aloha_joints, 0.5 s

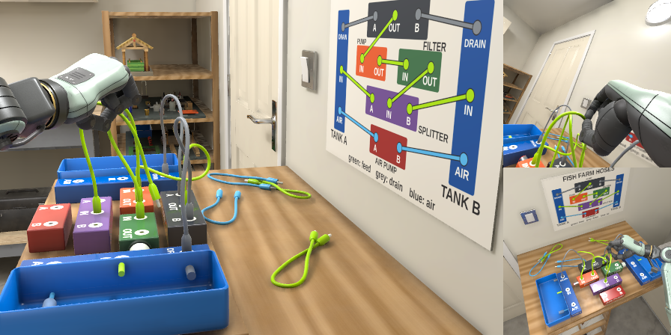R joints 19 18 105 77 -72 -38, 671 62 237, 40 71 -59, 57 31 76, 0, tips 22 46 130, 25 64 132, 8 54 75, -14 52 67. Torso joints 699. Base. Camera 682 -835 371, 22 94 -25, 97 -23 0
[0.327, 0.315, 1.833, 1.339, -1.252, -0.672, 0.00, 0.022, 0.046, 0.130, 0.025, 0.064, 0.132, 0.008, 0.054, 0.075, -0.014, 0.052, 0.067, 0.699, 0.000, 0.000, 0.000]

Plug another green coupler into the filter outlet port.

[0.327, 0.313, 1.820, 1.363, -1.235, -0.720, 0.00, 0.027, 0.072, 0.112, 0.031, 0.040, 0.113, 0.008, 0.054, 0.076, -0.014, 0.052, 0.067, 0.699, 0.000, 0.000, 0.000]
